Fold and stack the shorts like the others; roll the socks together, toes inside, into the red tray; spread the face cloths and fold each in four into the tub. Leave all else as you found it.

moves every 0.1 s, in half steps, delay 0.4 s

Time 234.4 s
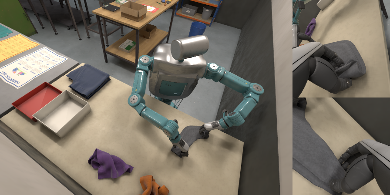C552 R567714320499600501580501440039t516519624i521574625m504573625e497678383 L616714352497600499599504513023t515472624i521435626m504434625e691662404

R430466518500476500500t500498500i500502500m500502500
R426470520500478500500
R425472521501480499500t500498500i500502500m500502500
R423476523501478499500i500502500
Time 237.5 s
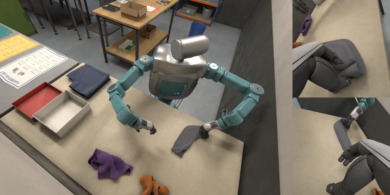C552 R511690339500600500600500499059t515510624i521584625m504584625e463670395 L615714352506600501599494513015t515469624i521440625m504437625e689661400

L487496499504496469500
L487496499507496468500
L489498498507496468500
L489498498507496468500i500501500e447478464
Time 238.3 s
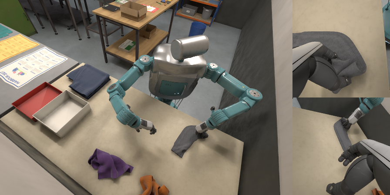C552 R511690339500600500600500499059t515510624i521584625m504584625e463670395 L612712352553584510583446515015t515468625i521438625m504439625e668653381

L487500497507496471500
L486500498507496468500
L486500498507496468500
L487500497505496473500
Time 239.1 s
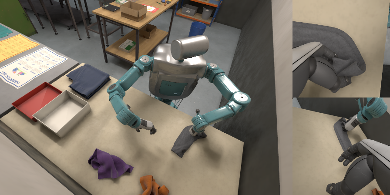C552 R511690339500600500600500499059t515510624i521584625m504584625e463670395 L608711351582553521552415512014t515468625i521439625m504439625e645651371

hold
Lt499499499m499498501
hold
Lm499497501
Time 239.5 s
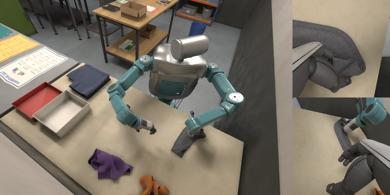C552 R511690339500600500600500499059t515510624i521584625m504584625e463670395 L607710351588541524540409511014t515468625i521439625m504440625e635649370

L500500500499500501500
L499500499498500506500t500502500i500498500m500495501
L496498499497500513500
L494496498496500520500t501503500i500497500m501494500e526488504
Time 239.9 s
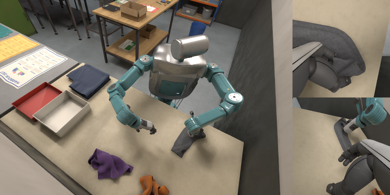C552 R511690339500600500600500499059t515510624i521584625m504584625e463670395 L607710351588541524540409511013t515467624i521439625m504439625e635649370

L491496498493500526500t501503501i500497500m501494500
L489494498492500527500
L490494496492500527500t500504501i500497500m500495500
L490496496493500526500t500503500m500497499
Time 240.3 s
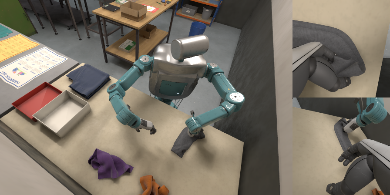C552 R511690339500600500600500499059t515510624i521584625m504584625e463670395 L606710351585547523545412512018t514469624i521437626m504436626e639648370

L491498498493498526500t500504500i500496500
L491498498494498524500t500502500i500498500m500502500
L493498496494500524500t500505500i500495500m500498501
L491498498493500523500t500502500i500498500m500500501
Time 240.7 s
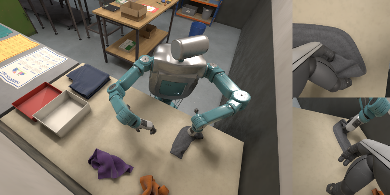C552 R511690339500600500600500499059t515510624i521584625m504584625e463670395 L604709350576562520560422517024t515472625i521434626m505431626e645647371

L491500498493498523500t500506500i500495500m500495500
L491500498494498524500t500501500i500499500m500499500
L493500496494500524500t500506500i500494500m500494500
L493498496493500523500t500501500i500499500m500499500
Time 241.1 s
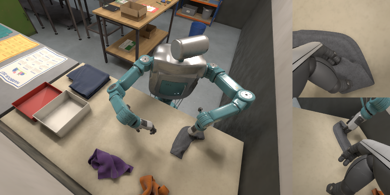C552 R511690339500600500600500499059t515510624i521584625m504584625e463670395 L601709349563576517573435520030t515476625i521430626m504430625e653648374

L491498498492498525500t500506500i500494500m500494500
L493498499493498526500t500501500i500499500m500500499e537508519
L494498498493500526500t500506500i500494500m500494500
L494496498493500526500t501501500i500499500m500499500
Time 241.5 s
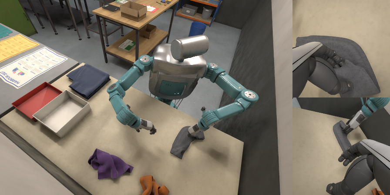C552 R511690339500600500600500499059t515510624i521584625m504584625e463670395 L598710348546588513584452524040t515481625i521425626m504425626e662651377

L494496498493498526500t501506500i500494500m500494500
L494496498492498525500t500502500i500499500m500499500
L494496498492498525500t500507500i500494500m500494500
L494496498493500526500t500502500i500499500m500499500
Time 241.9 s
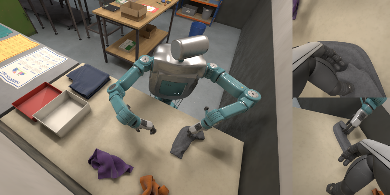C552 R511690339500600500600500499059t515510624i521584625m504584625e463670395 L596709348529595508591470527048t515484625i521421626m504421625e669653381

L496496499493500523500t500507500i500493500m500493500
L496496499494500519500t500503500i500498500m500498500
L497498500495500514500t500505500i500495500m500495500
L499498499499498510500
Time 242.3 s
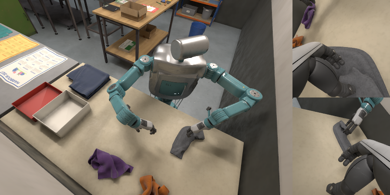C552 R511690339500600500600500499059t515510624i521584625m504584625e463670395 L594709347511599503595489529057t515489625i521417626m504417626e676657386

L500498500499500504500
L500500500
L500502500500500500500
hold
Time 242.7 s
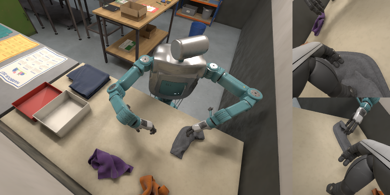C552 R511690339500600500600500499059t515510624i521584625m504584625e463670395 L593708347499600499596501529065t515493625i521413626m504413626e679659388

L500500500
L504496501500500503500t500498500i500501500m500501500
L507490504499502504500t500500499
L514484505498504509500i499500500
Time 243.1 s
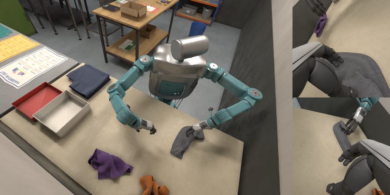C552 R511690339500600500600500499059t515510624i521584625m504584625e463670395 L593708347497600499596503529069t515495625i521411626m504411626e679660389

L522476506497506513500t500495500i500503500m500503500
L532474509496508520500t500499500i500499500m500501500
L539474510494510524500t500495501i500502500m500502500
L543484512495510527500t500499500m500502500
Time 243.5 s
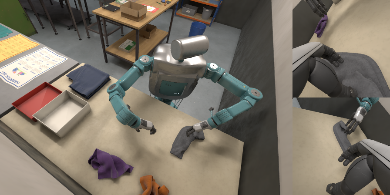C552 R511690339500600500600500499059t515510624i521584625m504584625e463670395 L594706347494600498596506529067t515494625i521412626m504412626e682660391

L546494511496510529500i500500499m500501500
L546504511495510527500t500496500i500502500m500502500
L545510510494508524500t500497500i500503500m500505500
L539514510496506523500t500497500i500505500
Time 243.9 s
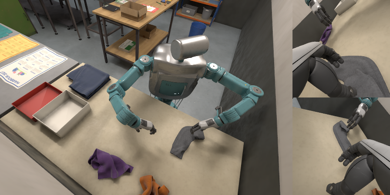C552 R511690339500600500600500499059t515510624i521584625m504584625e463670395 L599702349482598496595519523064t515492625i521412626m504413626e688661398

L535518509496506523500t500497500i500505500m500505500
L527522505496504523500t500497500i500505500
L519526503497504521500t500498500i500501500e505510515
L510528501498502517500t500494499i500504500m500503499
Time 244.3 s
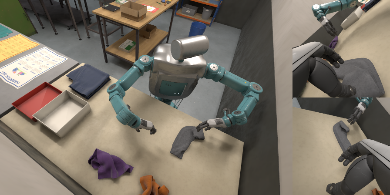C552 R511690339500600500600500499059t515510624i521584625m504584625e463670395 L608701351462592494591538516058t515489625i521414626m504416626e694665409

L504528501498502511500t500497500i500504500m500503500
L501528501499502510500i500503500m500502500
L500526500499500510500i500502500m500502500
L493518499499500507500t500498500i500502500m500501500
